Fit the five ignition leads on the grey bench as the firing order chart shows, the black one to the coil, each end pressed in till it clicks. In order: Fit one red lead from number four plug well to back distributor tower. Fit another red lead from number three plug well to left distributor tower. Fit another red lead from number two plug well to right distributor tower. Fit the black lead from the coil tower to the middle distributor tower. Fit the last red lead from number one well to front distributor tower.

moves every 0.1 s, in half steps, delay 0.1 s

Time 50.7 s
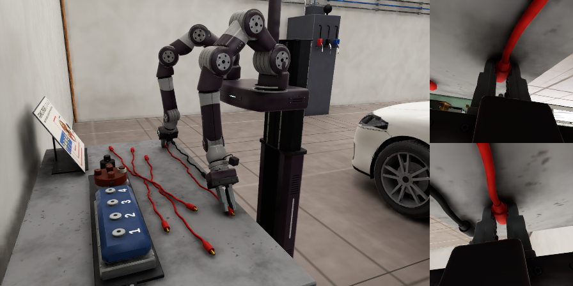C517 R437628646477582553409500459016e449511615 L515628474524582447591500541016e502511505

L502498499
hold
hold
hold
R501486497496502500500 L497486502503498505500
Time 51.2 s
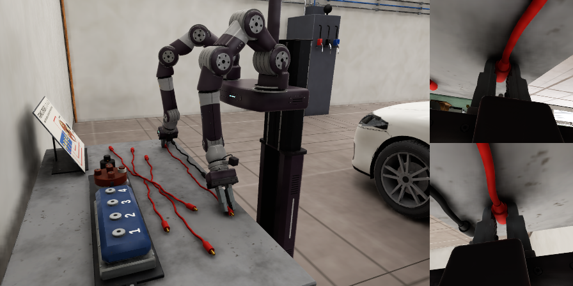C517 R437628646477582553409500459016e449511615 L515628474524582447591500541016e502511505

R502470495491504500500 L493470504508496509500
R502450487481508499500 L487450505514492517500
R500432479475512500500 L479432507518488524500
R496416472469516502500 L469416506521482529500
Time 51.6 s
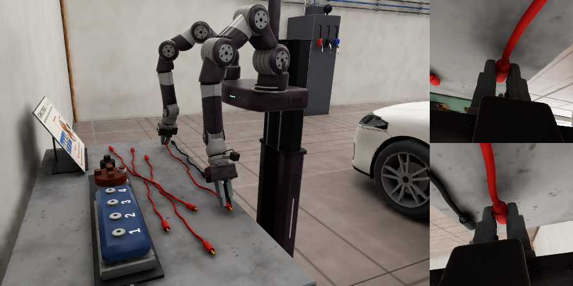C517 R437622644478586547407497462016e450502617 L512621474519586453590504544016e505502504

R491408468463520503500 L459410505523478533500
R484410463461524504500 L453412502524474535500
R476414461462526506500 L448418497521472534500
R468418456462528510500 L443424493517468534500
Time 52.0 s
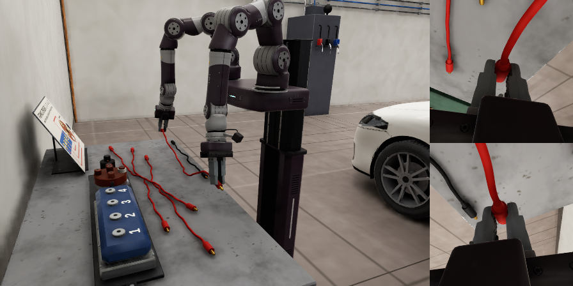C517 R434603637481595526403486479016e457479622 L504603476502595469579517559016e514480503

R463422454463532512500 L440428492515468535500
R460424454464534513500 L438430492514466533500
R456428451467532514500 L435434491514466533500
R453430449468534516500 L434438489512466533500
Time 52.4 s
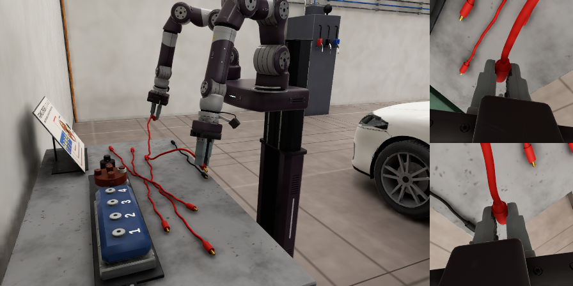C517 R426586627476597505403475507016e465464623 L490587474485596478555527579016e519467504

R451434445468536516500 L433440487511464531500
R449440439468536516500 L433444487511464531500
R450446432467534514500 L432452486509466532500
R452456419467530512500 L431460484511468531500
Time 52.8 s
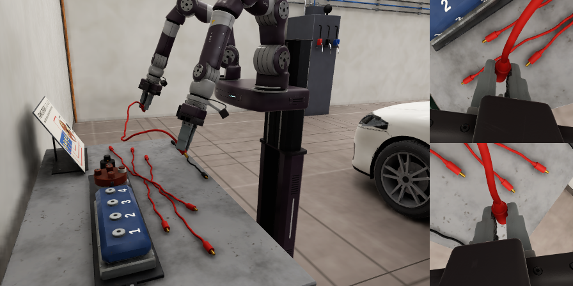C517 R415572614464593491413470539016e471457621 L475574471468593479525529592016e519460506

R455468404467524507500e504508470 L432470486512470530500e496502498
R464482387468512500500 L435482486515478526500e488516491
R474494372468500495500 L440492488516486523500
R484502362470488492500 L447498491516494521500
